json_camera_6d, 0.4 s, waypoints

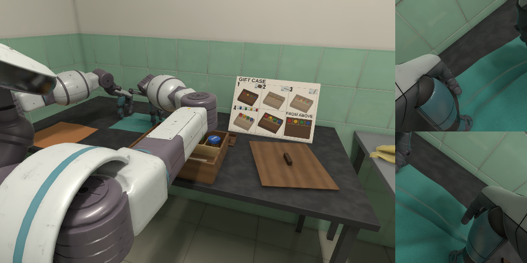R -220 -64 1324, -3 90 43, 27 -41 87, 40, tips 21 16 153, 21 99 154, 9 55 93. L -411 -108 1390, -2 90 44, -42 39 -82, 30, tips 21 -23 153, 22 -93 154, 9 -54 93. Base. Camera 1334, 3 -90 -43
{"right": {"position": [-0.220, -0.064, 1.324], "rotation": [-0.961, -0.141, 0.236, 0.274, -0.412, 0.869], "gripper": 0.040, "thumb": [0.021, 0.016, 0.153], "index": [0.021, 0.099, 0.154], "middle": [0.009, 0.055, 0.093]}, "left": {"position": [-0.411, -0.108, 1.390], "rotation": [0.905, 0.203, -0.374, -0.425, 0.388, -0.818], "gripper": 0.030, "thumb": [0.021, -0.023, 0.153], "index": [0.022, -0.093, 0.154], "middle": [0.009, -0.054, 0.093]}, "base": [0.000, 0.000, 0.000]}

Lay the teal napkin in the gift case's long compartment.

{"right": {"position": [-0.222, -0.049, 1.331], "rotation": [-0.961, -0.141, 0.236, 0.274, -0.412, 0.869], "gripper": 0.040, "thumb": [0.021, 0.016, 0.153], "index": [0.021, 0.099, 0.154], "middle": [0.009, 0.055, 0.093]}, "left": {"position": [-0.411, -0.108, 1.390], "rotation": [0.905, 0.203, -0.374, -0.425, 0.388, -0.818], "gripper": 0.030, "thumb": [0.021, -0.023, 0.153], "index": [0.021, -0.093, 0.154], "middle": [0.009, -0.054, 0.093]}, "base": [0.000, 0.000, 0.000]}
